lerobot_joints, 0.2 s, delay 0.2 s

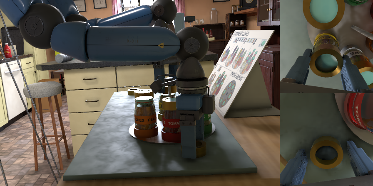R joints 4 27 59 0 -86 17, 591 -249 31, 0 -1 -100, 35 94 -1, 75. L joints -24 27 75 0 -102 163, 550 8 118, 0 0 -100, -66 -75 0, 55. Torso joints 815. Base. Camera 511 -882 290, -5 98 -20, 100 4 -7
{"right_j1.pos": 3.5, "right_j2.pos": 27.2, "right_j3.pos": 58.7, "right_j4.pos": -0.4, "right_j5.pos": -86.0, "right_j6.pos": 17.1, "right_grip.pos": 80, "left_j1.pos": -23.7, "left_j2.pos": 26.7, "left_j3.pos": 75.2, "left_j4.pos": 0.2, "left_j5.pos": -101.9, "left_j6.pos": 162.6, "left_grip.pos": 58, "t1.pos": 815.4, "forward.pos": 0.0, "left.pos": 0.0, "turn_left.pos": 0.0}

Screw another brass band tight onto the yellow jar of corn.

{"right_j1.pos": 3.5, "right_j2.pos": 27.3, "right_j3.pos": 58.1, "right_j4.pos": -0.4, "right_j5.pos": -85.4, "right_j6.pos": 17.1, "right_grip.pos": 46, "left_j1.pos": -23.8, "left_j2.pos": 26.5, "left_j3.pos": 74.8, "left_j4.pos": 0.1, "left_j5.pos": -101.3, "left_j6.pos": 122.5, "left_grip.pos": 48, "t1.pos": 814.9, "forward.pos": 0.1, "left.pos": 0.0, "turn_left.pos": 0.0}
